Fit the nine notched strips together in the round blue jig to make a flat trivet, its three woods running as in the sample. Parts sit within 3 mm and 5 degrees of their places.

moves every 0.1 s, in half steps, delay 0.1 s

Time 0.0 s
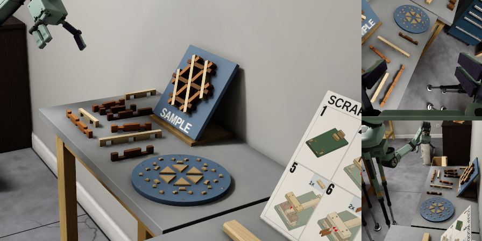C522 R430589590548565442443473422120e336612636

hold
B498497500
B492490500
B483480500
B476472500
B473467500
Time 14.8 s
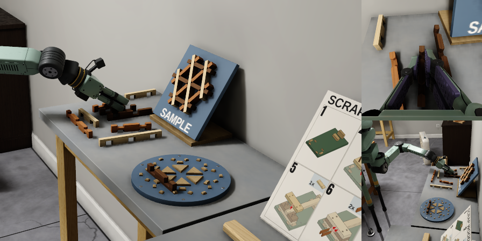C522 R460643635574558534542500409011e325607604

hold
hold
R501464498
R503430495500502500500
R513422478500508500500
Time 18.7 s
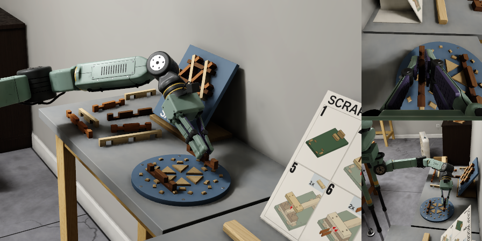C522 R521633536544558431416498445011e408618596

R498526499
R500522500
R500522500
R500522500
R500514500
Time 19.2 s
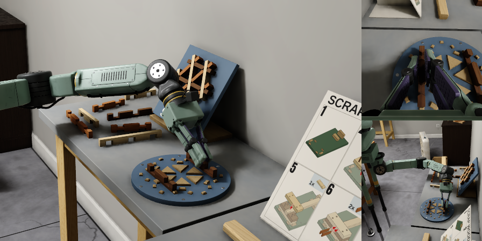C522 R521639536543558431416498446011e408622596

hold
R500502500
hold
R500502500500500500510
R500502500500500500504
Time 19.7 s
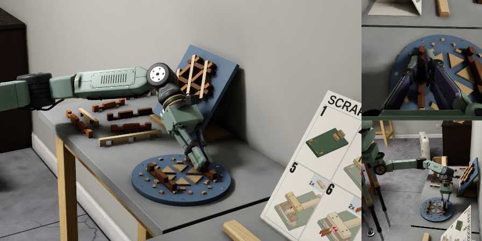C522 R521640536543557431416498446011e407623596

hold
hold
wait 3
R498464504
R496430509500498500515
R486428524500488500500
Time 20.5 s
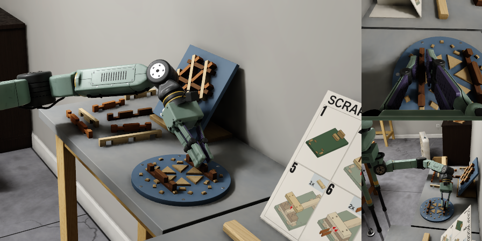C522 R521636536544557431416498446015e407622596

R474452543501478498500
R464474563501470498500
R457490572500466500500
R456498574500464500500
R454498578500462500500
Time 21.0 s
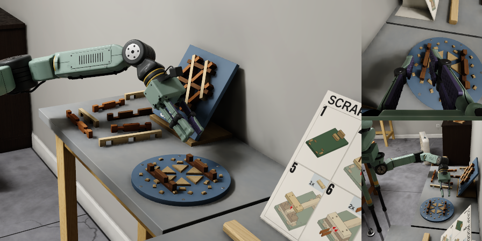C522 R512627550559558444431499427030e393614604

R453498579500462500500
R454498578500464500500
R453500579500464500500
R454502578500464500500
R455502576500464500500
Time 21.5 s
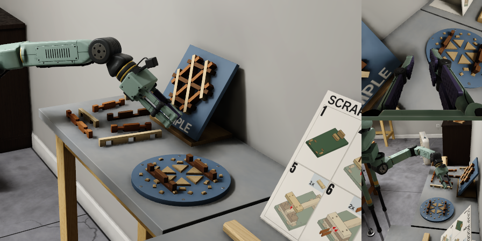C522 R500626572575557467460500408030e369607610

R454504578502462501500
R454504578502462501500
R452506577500462500500
R452506577500462500500
R453506579500462500500
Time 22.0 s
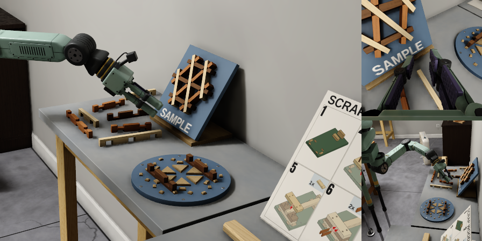C522 R487628592582557495494500400030e350598609

R453508579500464500500
R454508578500464500500
R451508579500462500500
R451510579500462500500
R451510579500462500500
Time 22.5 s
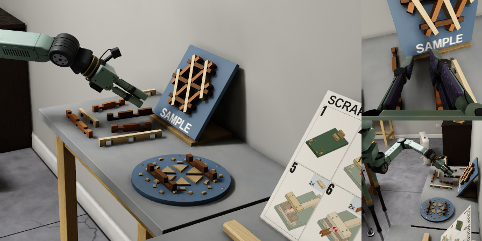C522 R475629613579557523528500404030e337595606

R454508573502464501500e479500494
R472504546502476501500
R490502515
hold
hold
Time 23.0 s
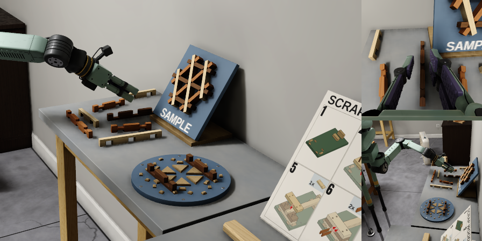C522 R467631625572557539548500412030e332596605

hold
hold
hold
R501500498
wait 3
R500522500
R501542498
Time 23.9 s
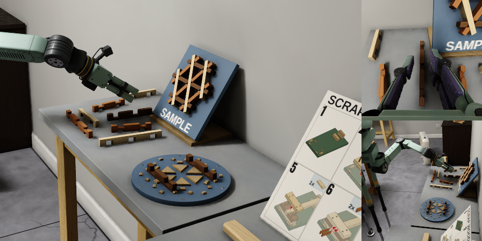C522 R467631625572557539547500412030e333596605

R501546498
R501538498
R498532499
R500530500
R500518500
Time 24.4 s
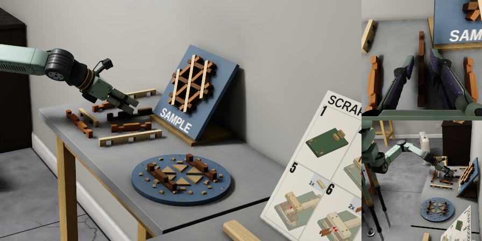C522 R467641625572557539547500412030e333604606

R500506500
hold
R500500500500500500470
hold
hold
